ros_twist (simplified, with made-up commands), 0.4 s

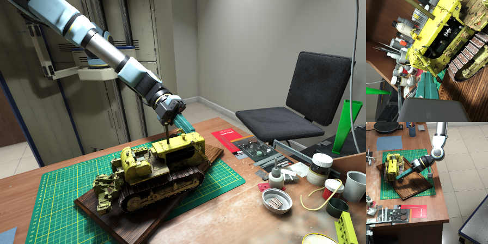R 721 -519 82, 75 -50 -43, -55 -10 -83, 0. Camera 825 -914 332, -30 85 -43, 95 30 -6

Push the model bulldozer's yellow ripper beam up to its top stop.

twist: {linear: {x: -0.039, y: 0.061, z: 0.031}, angular: {x: 0.00, y: -0.02, z: 0.02}}
gripper: {position: 0.000}
